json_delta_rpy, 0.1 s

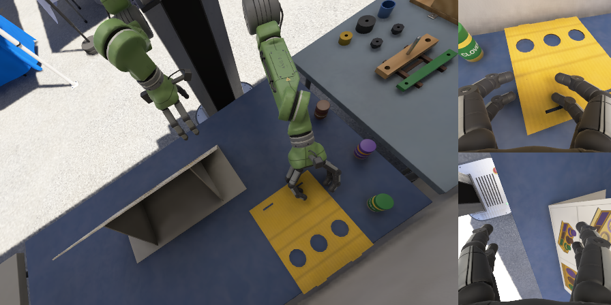R 330 -203 156, 9 6 -99, 98 -21 7, 126, tips 18 -74 147, 18 74 147, -18 74 147, -18 -74 147. L 704 -7 25, 72 -21 -67, -27 -96 1, 60, tips 18 37 139, 18 -39 139, -18 -39 139, -18 36 139. Base. Camera 755 -153 655, -43 0 -90, 49 84 -23

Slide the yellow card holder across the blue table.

{"right": {"position": {"x": 0.5, "y": 0.4, "z": -0.1}}, "left": {"position": {"x": -2.9, "y": -8.2, "z": 3.8}, "rotation": {"roll": 0.1, "pitch": 0.4, "yaw": 2.6}, "grip": 0.68, "thumb": {"thumb_x": 0.0, "thumb_y": 5.3, "thumb_z": -0.7}, "index": {"index_x": 0.0, "index_y": -5.2, "index_z": -0.1}, "middle": {"middle_x": 0.0, "middle_y": -6.1, "middle_z": -0.2}, "ring": {"ring_x": 0.0, "ring_y": 4.6, "ring_z": -0.7}}}
